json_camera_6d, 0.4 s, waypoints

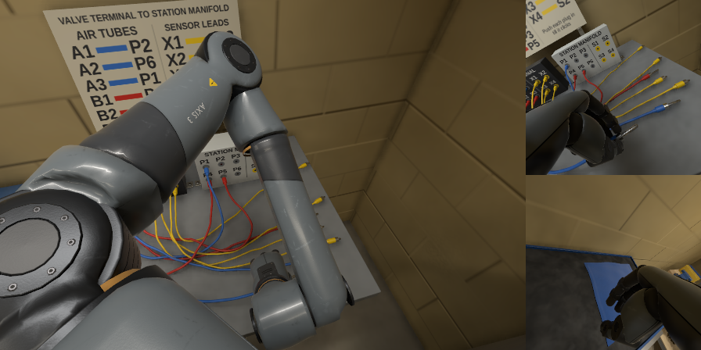R 541 292 183, -1 67 74, 83 42 -36, 23, tips 17 27 123, 25 66 124, 6 66 125, -13 40 67. L 38 233 554, 18 63 75, 34 68 -65, 8, tips 17 -36 123, 25 -60 124, 6 -60 124, -13 -42 57. Base. Head 35 48. Camera 648, 0 -67 -74
{"right": {"position": [0.541, 0.292, 0.183], "rotation": [0.553, -0.615, 0.562, 0.833, 0.416, -0.364], "gripper": 0.023, "thumb": [0.017, 0.027, 0.123], "index": [0.025, 0.066, 0.124], "middle": [0.006, 0.066, 0.125], "ring": [-0.013, 0.040, 0.067]}, "left": {"position": [0.038, 0.233, 0.554], "rotation": [0.923, -0.374, 0.093, 0.340, 0.680, -0.650], "gripper": 0.008, "thumb": [0.017, -0.036, 0.123], "index": [0.025, -0.060, 0.124], "middle": [0.006, -0.060, 0.124], "ring": [-0.013, -0.042, 0.057]}, "base": [0.000, 0.000, 0.000], "head": [0.612, 0.839]}

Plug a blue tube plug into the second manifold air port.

{"right": {"position": [0.540, 0.291, 0.184], "rotation": [0.553, -0.615, 0.562, 0.833, 0.416, -0.365], "gripper": 0.022, "thumb": [0.016, 0.027, 0.124], "index": [0.025, 0.066, 0.124], "middle": [0.006, 0.067, 0.124], "ring": [-0.013, 0.040, 0.067]}, "left": {"position": [-0.001, 0.159, 0.560], "rotation": [0.633, -0.724, 0.273, 0.728, 0.436, -0.529], "gripper": 0.000, "thumb": [0.019, -0.056, 0.115], "index": [0.024, -0.051, 0.120], "middle": [0.006, -0.051, 0.120], "ring": [-0.013, -0.042, 0.057]}, "base": [0.000, 0.000, 0.000], "head": [0.610, 0.839]}
